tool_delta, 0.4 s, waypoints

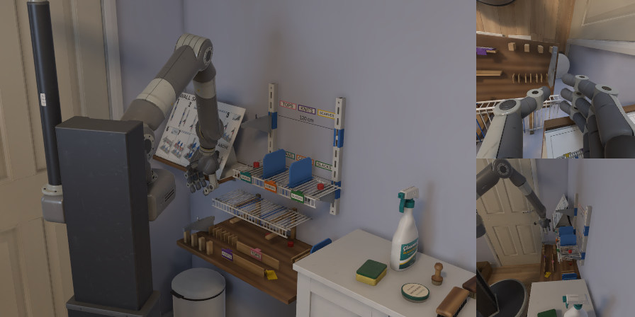R -143 898 2152, -14 95 27, -72 -28 64, 18, tips 0 -22 175, 30 20 178, 0 20 178, -30 20 178. Base. Camera 1131, 0 34 94, 100 0 0

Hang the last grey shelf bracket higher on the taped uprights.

R493496639503495503499t500500500i500500500m500500500r500500500 B500500500
